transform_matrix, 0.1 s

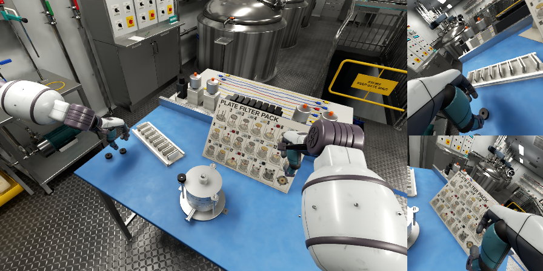R 756 -511 252, 0 -1 -100, 94 35 0, 20, tips 24 30 133, 25 86 135, 9 54 92. L 663 194 82, 0 1 -100, -99 -16 0, 46, tips 22 -24 153, 30 -91 154, 5 -91 155. Base. Camera 243 -471 773, 65 34 -68, 48 -88 2
right matrix: -0.353 0.936 0.001 0.756 0.936 0.353 -0.012 -0.511 -0.011 -0.004 -1.000 0.252; gripper: 0.020; thumb: 0.024 0.030 0.133; index: 0.025 0.086 0.135; middle: 0.009 0.054 0.092
left matrix: 0.156 -0.988 -0.001 0.663 -0.988 -0.156 0.005 0.194 -0.006 0.000 -1.000 0.082; gripper: 0.046; thumb: 0.022 -0.024 0.153; index: 0.030 -0.091 0.154; middle: 0.005 -0.091 0.155
base: 0.000 0.000 0.000

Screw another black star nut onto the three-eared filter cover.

right matrix: -0.353 0.936 0.001 0.756 0.936 0.353 -0.012 -0.511 -0.012 -0.004 -1.000 0.252; gripper: 0.021; index: 0.025 0.086 0.136
left matrix: 0.156 -0.988 -0.001 0.662 -0.988 -0.156 0.006 0.195 -0.006 0.000 -1.000 0.072; gripper: 0.047; index: 0.030 -0.090 0.154
